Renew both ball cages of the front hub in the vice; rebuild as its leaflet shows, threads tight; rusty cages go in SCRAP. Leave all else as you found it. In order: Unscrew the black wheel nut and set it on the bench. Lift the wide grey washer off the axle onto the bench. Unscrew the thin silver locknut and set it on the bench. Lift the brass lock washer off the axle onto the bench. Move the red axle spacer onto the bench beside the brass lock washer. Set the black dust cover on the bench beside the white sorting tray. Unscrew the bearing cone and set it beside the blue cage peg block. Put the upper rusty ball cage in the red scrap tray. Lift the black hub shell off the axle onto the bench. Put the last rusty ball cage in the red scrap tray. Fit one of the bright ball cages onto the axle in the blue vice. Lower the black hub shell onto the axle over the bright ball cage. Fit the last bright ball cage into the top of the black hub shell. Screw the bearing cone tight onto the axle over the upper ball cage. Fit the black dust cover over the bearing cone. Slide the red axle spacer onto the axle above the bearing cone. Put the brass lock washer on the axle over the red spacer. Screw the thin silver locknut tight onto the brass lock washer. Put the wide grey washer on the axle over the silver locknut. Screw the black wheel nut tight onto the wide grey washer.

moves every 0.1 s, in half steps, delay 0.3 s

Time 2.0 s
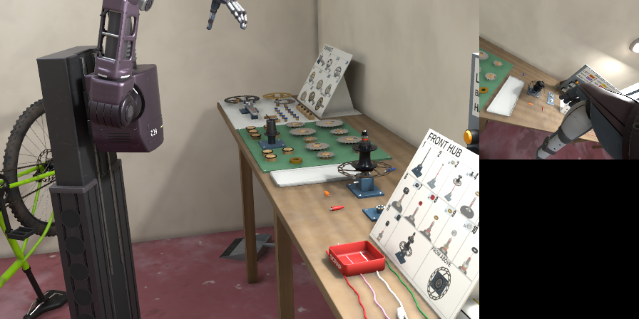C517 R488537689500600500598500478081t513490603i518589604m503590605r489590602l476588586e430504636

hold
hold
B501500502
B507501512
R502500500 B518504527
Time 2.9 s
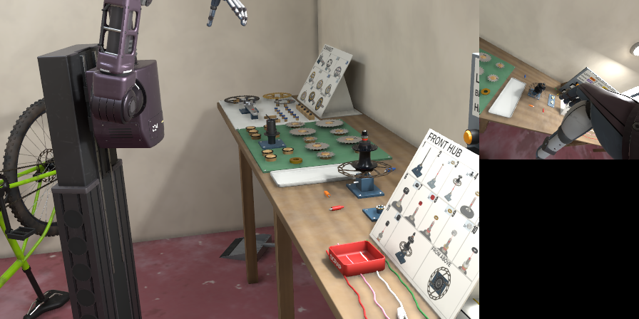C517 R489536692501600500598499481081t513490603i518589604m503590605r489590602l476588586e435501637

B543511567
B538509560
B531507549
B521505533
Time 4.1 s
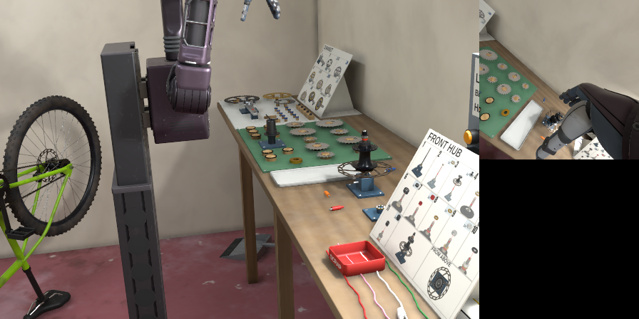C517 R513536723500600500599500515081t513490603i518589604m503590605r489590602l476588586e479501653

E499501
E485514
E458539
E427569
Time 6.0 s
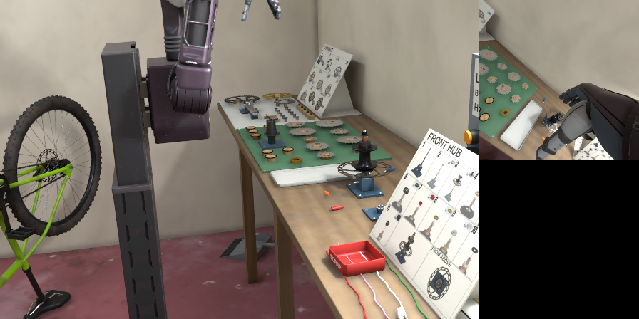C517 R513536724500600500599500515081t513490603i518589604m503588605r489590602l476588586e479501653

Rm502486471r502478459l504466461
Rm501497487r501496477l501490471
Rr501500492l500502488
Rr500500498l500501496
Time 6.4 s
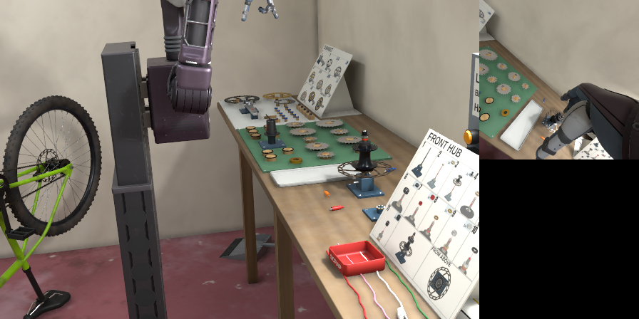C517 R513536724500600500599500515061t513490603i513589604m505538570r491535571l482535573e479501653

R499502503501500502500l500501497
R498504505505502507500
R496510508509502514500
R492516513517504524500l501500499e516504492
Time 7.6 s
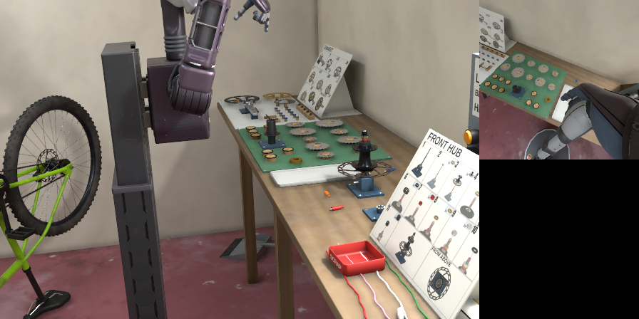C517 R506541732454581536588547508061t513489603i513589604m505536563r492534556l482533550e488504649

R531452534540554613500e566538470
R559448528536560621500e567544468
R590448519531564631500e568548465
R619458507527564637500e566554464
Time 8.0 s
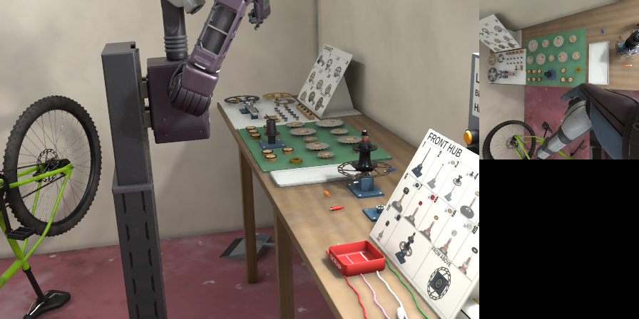C517 R505534741435524572542591507061t513489603i513589604m505536563r492534556l482533550e500509645

R647478495522566645500e563560463
R667508481517564651500e559564462
R683540465515564656500e554568460
R696576443515568662500e549574453
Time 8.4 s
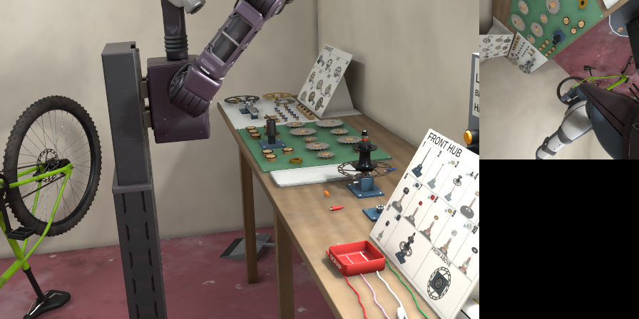C517 R526522745482463591459587528061t513489603i513589604m505536563r492534556l482533550e513518638

R698606417512576666500e543578447
R676622398508576656500
R637624388506572638500
R597622385505566623500e513560447
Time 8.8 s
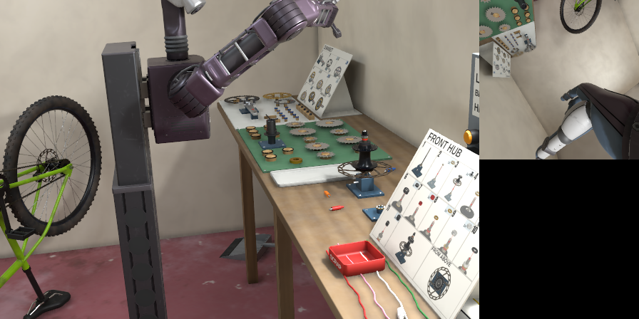C517 R568533735563482576424506565061t513489603i513589604m505536563r492534556l482533550e524531631

R566624386505562617500e507558449
R539620389505558611500e502552453
R511612399504552601500e498542458
R491602408503546592500e495536462
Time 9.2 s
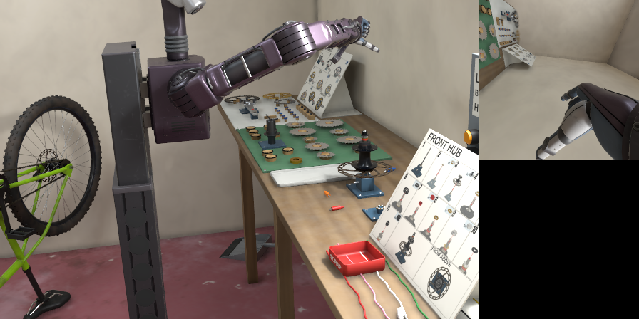C517 R594561711575553539487454588061t513489603i513589604m505536563r492534556l482533550e529544620

R476588419501540582500e495534468
R468572433501534574500e494532472
R465560442501530563500e493526475
R466546453500524553500e493520479
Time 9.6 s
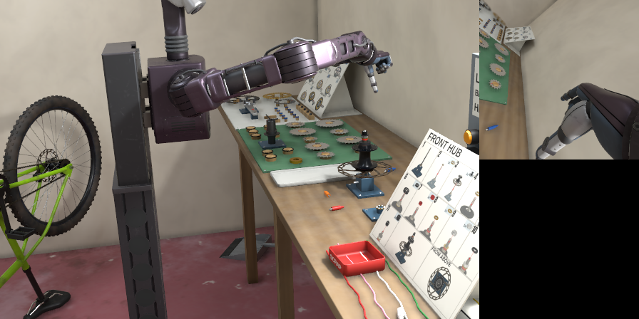C517 R595586690532592522549464580061t513489603i513589604m505536563r492534556l482533550e529554611

R468534465498518543500e495516485
R476524474498514530500e496512489
R482514485498510520500
R489506493
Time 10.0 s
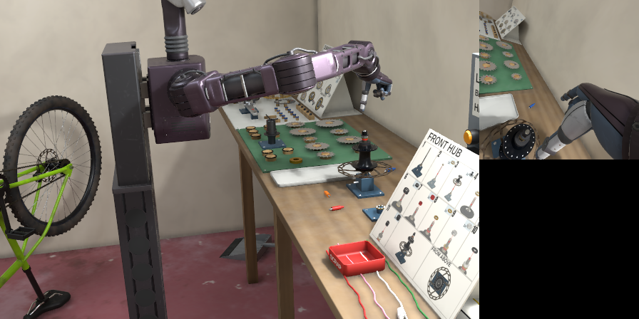C517 R587598678495598520574490567061t513489603i513589604m505536563r492534556l482533550e527560605

hold
R498498501500500500500
R499498503
hold
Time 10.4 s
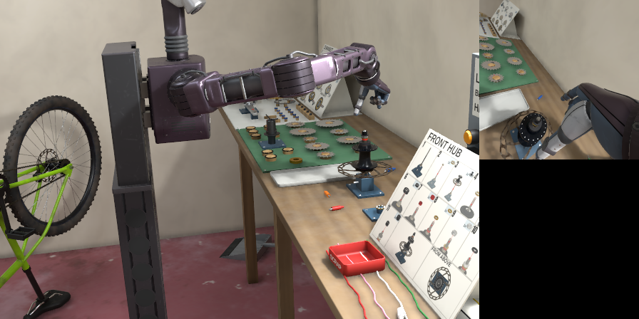C517 R584600675484597520578500562061t513489603i513589604m505536563r492534556l482533550e527561603

hold
hold
R497498503
R495498504
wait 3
R497488503498510501500t500511501i500489501
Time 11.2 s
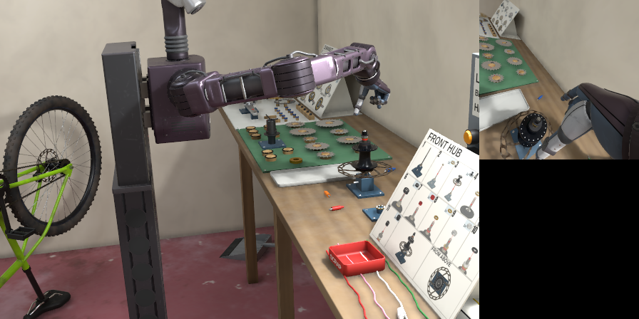C517 R584600675484597520578500563061t513489603i513589604m505536563r492534556l482533550e527561603

R498478505496520499500
R496480512494526500500t500513501i500486501
R496490518492530501500t500512500i500487500
R495504523489540500500t500512500i500487500
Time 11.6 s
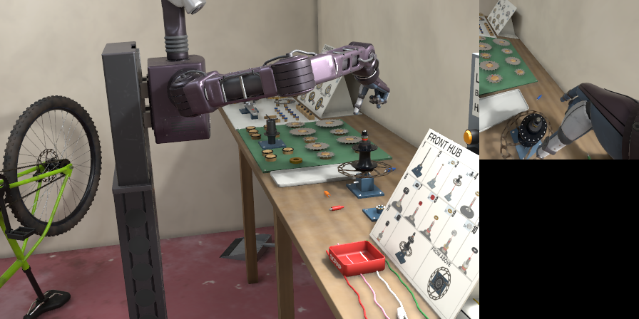C517 R584599675485597520581500559052t513495604i513583605m505536563r492534556l482533550e527560603

R494516525487550498500t500512500i500489500
R493528524485562499500t500507500m500500499
R497534520485572499500t501524495i502477494m500500498r500500498l500500498e518466562
R497538516484576497500t500501500i500499500m499500500r500499500l500499500e522472575
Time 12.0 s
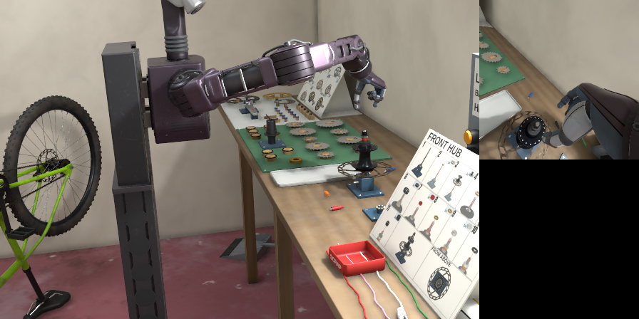C517 R584598679489598517593504537029t513510605i513567605m505536563r492534556l482533550e527554607

R496540512482576498500t500507499i500494499m499500500r500500499e521470588
R496542508483570500500t500491502i499511503m500500501r500500501l500500501e516474594
R498540505485562499500t500495501e511476596
R498538505489550498500e509490580
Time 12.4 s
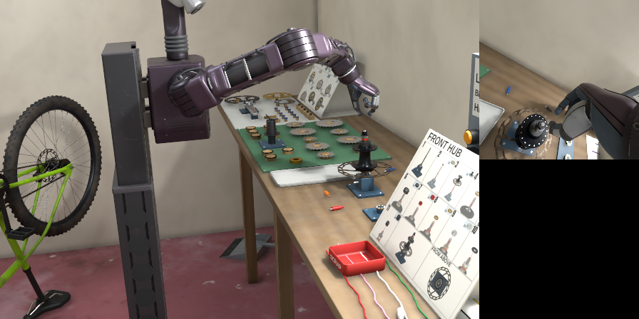C517 R583606682497600510599504487010t513523603i514554604m505536562r492533555l482533549e530548619

R497536503493534498500e506498559
R498532501496518499500e504502537
R498524501e501500521
R496512501e501500508
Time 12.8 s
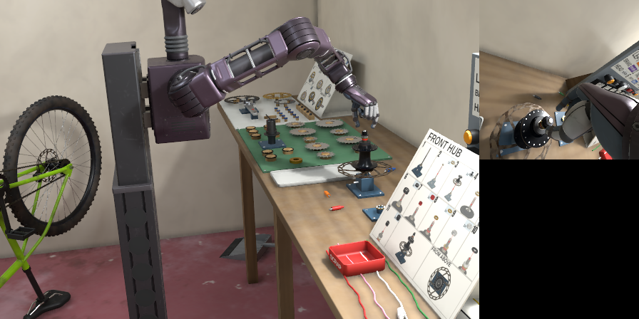C517 R584614682500600501586500449020t513517605i513562606m505536562r492534555l482533550e533544637

Re501500502
hold
hold
hold
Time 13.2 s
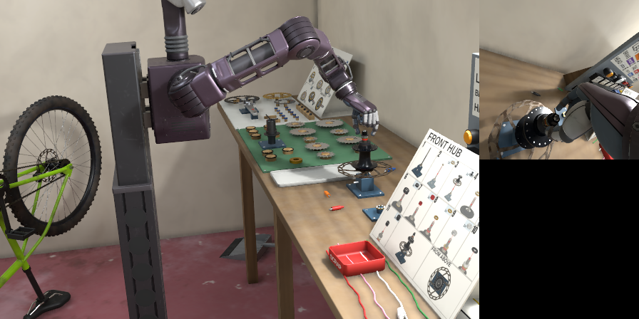C517 R584618682500600500583500445020t513516605i513562606m505536562r492534555l482533550e534544642

R496498501500502500500t500506499i500494499
R496496501t501514497i501486497m500500498r500500498l500500498
R496496501500502500500t500506500i500494500m500500501r499500500l501500500
Rt500502500i500497500m500500501r500500501
Rt499495501i499499501r500500501l500500501
Ri500496500
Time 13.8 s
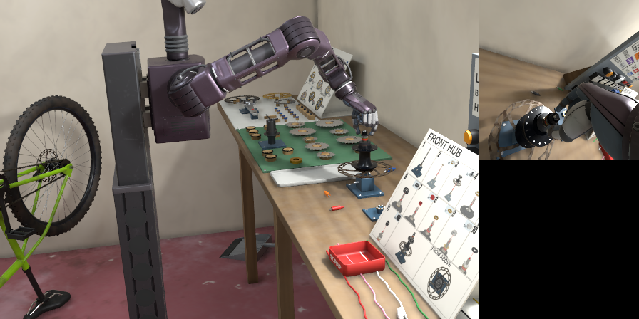C517 R583618682500600500583500444012t513522604i513556605m505536562r492534555l482533550e534544642

Ri500496500
Ri501495500
Rt501513497i502489496m500500499r500500499l500500499
Rt502525492i504478490m500500497r500500497l501500498
Rt504532486i506471483
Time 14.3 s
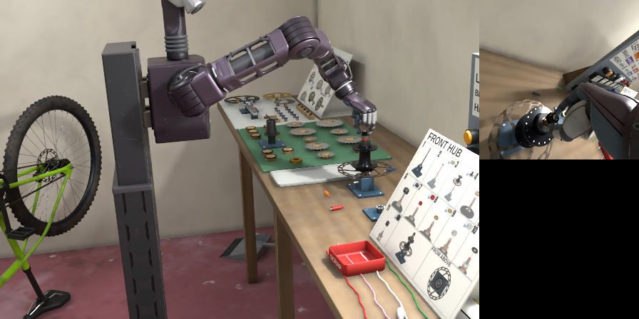C517 R583618682500600500583500444011t512521604i513551606m505536563r492534556l482533550e534544642

R495498504500496500500t504525489i505475486m500500497l501500498
R497498503500472500500t504520492i504479489m500500497r500500498l501500498
R496498501500446500500t504522491i505476487r500500498
R496498501500430500500t503521492i504478489m500500497r500500498l500500498e496514429
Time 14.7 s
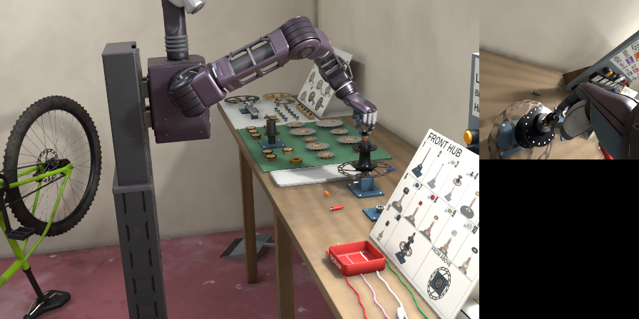C517 R583618682500600500583500444003t512527603i514549605m505536560r492534553l482533548e534544642

R497498503500428500500t500512496i503485494r500500498l500500498e499534418
R497498503502428499500t499513496i503484493m500500497r500500498
R497498503503426501500t499516494i503481491r500500498l500500498
R495498504501414502500t500519492i503478489m500500498r500501498l500501498
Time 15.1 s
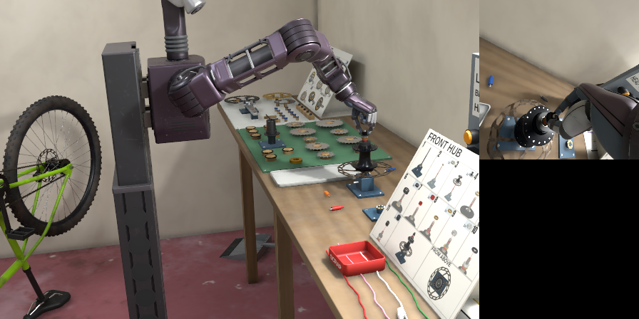C517 R583618682500600499598500479003t515527603i514549605m505537557r492533551l483533546e533545634

R495498504500404500500t501523489i505474485m500501498
R496498501502404499500t502525488i506471483
R496498501502410499500r500501499l500501499
R496498501502414499500
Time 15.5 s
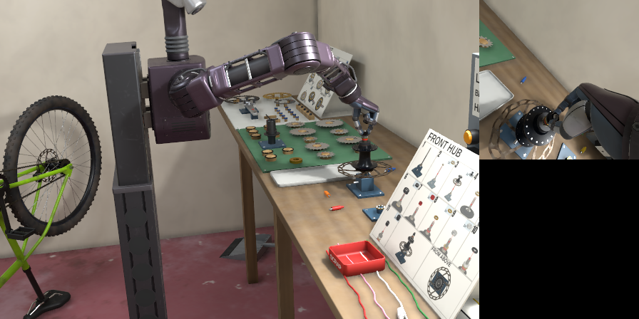C517 R583618682499600499594501535003t513528603i514550605m505537554r492534549l482534544e532550619

R496498501501414502500
R496498499501412502500
R496498499501404502500r499501499
R496498499500396500500t502522491i505475487
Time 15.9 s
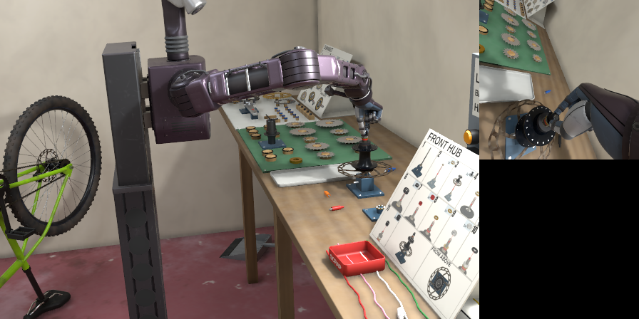C517 R583618683500600500554500584003t513528603i513549605m506538553r492535547l482535543e531559612

R496498501500426500500t501509497i502488496r500501500
Rt500499500i500501500r501499501
R496498499500494500500t500497500i500503500
Rt500496500i500504500
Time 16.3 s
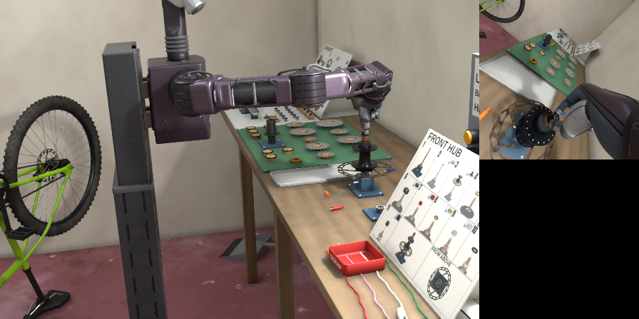C517 R583618683500600500491500600003t513528603i513550605m506538553r491536547l482535542e536571617

Rt500496500
hold
Ri500501500m500500501r500500501l500500501
R498498501500516500500t500499501i500502500m500500503r499499503l500499503e495490487
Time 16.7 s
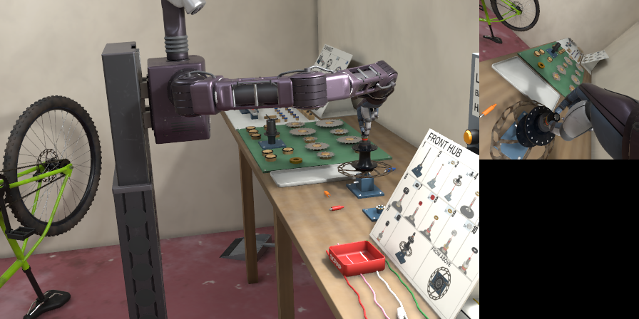C517 R583618682500600500484500599008t513525603i513554605m505538553r492535548l482535542e537573620

R498498501498558501500t500499501m500500504l500498505
R498498501498590501500t500499501m500499507r499499505l500499503e472456444
R496498501501598497500m500499505r500500504
R497496503501590497500m500501503l500500501e477424483
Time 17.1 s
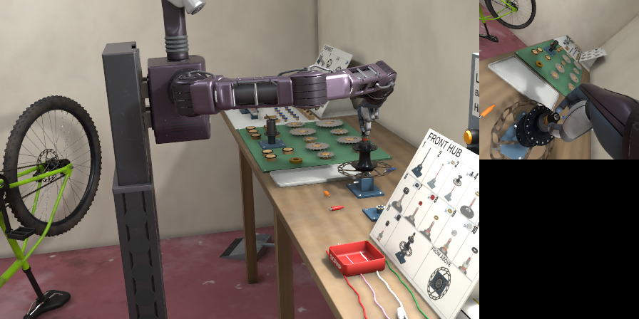C517 R583618682500600500492500600012t513523604i513556605m506538555r492534549l482534544e536572620

R511498494502562499500m500500502r500500502
R527498480t500503500i499497500m500500502r500500502l501499503
R529500479t500506499i500494499r500500501
R513500489500502500500t500502500i500498500r500500501
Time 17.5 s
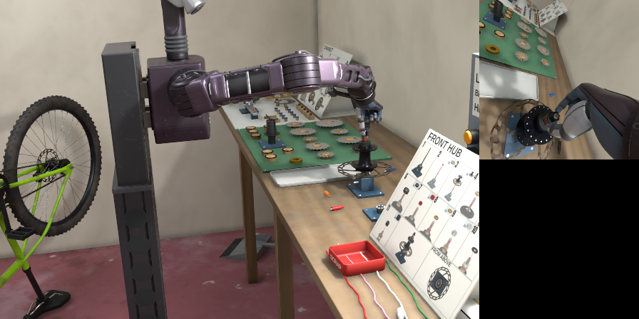C517 R583618682500600499554500584013t512522604i513557605m506537560r492534554l482533547e532561612

Rt501509498i502491498r500500499
Rt500500501i500500501r500500501
R476498504t501508498i501491498m500500499r500500499l500501500
R453498506t500497501i499504501m499500500r500500501e486478484
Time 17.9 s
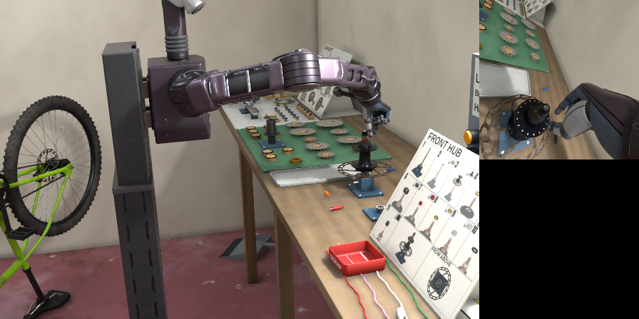C517 R588618679500600500559500580007t512526604i513553605m506537562r492533555l482532550e531560612

R449498524e490472497
R456498550m500500501e504476522
R487498547
R530496519i501495499
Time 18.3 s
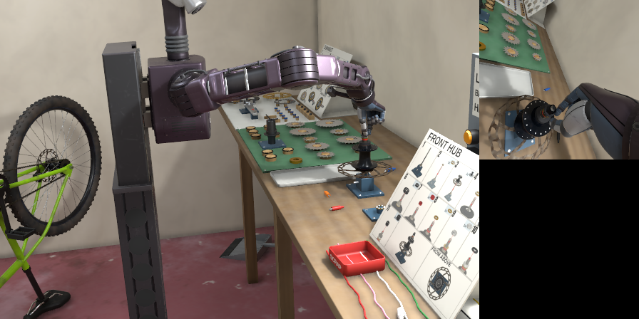C517 R584618679500600500560500580004t513529604i512555606m505537562r492533555l482533550e530558610

R548500479i500499500
R537502455
R504502458t493501500
R467500486t493504499
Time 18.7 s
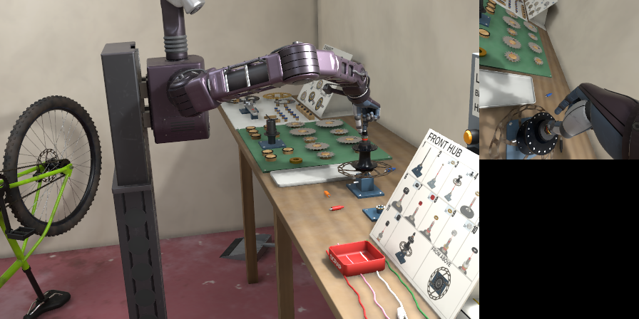C517 R583618686499600500559501580007t517525605i513553605m505537562r492533556l482533550e532556615

R451498524t498501500e490474495
R460496548e504474522
R490498544i501492498e513492530
R531498515e514514523
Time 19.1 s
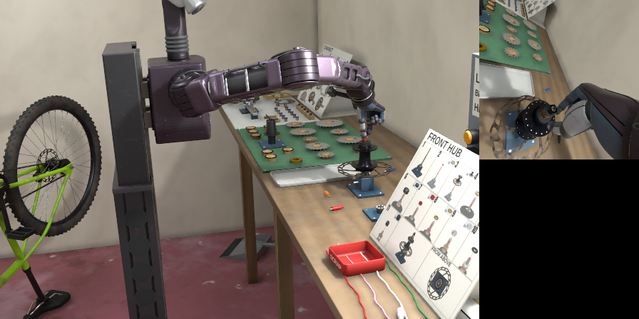C517 R583618679500600500560500580009t513525605i512557606m505537563r492533556l482533550e530558610

R546500480i500499500e507522502
R536502458
R505500460t493503499
R466502487t496504499
